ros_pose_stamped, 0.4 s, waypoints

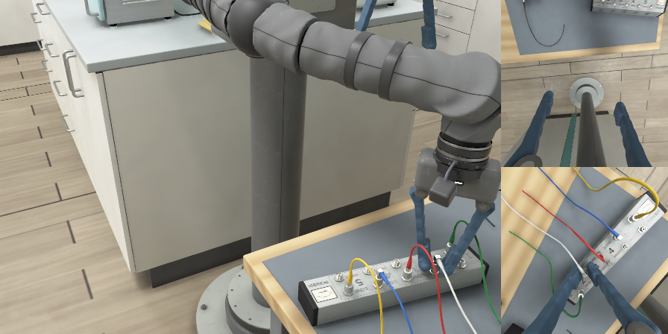R 722 -135 56, 6 -6 -100, -74 -67 0, 11. L 416 2 262, 0 0 -100, -24 -97 0, 124. Camera 1103 -607 546, -77 37 -52, 43 90 -1
right_pose: {position: {x: 0.7225, y: -0.1351, z: 0.0559}, orientation: {x: 0.913, y: -0.406, z: 0.039, w: 0.018}}
right_gripper: {position: 0.0114}
left_pose: {position: {x: 0.4160, y: 0.0023, z: 0.2620}, orientation: {x: 0.993, y: -0.120, z: 0.000, w: 0.001}}
left_gripper: {position: 0.1240}

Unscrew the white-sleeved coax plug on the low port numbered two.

right_pose: {position: {x: 0.7223, y: -0.1355, z: 0.0559}, orientation: {x: 0.918, y: -0.395, z: 0.040, w: 0.016}}
right_gripper: {position: 0.0004}
left_pose: {position: {x: 0.4160, y: 0.0022, z: 0.2620}, orientation: {x: 0.993, y: -0.120, z: 0.000, w: 0.001}}
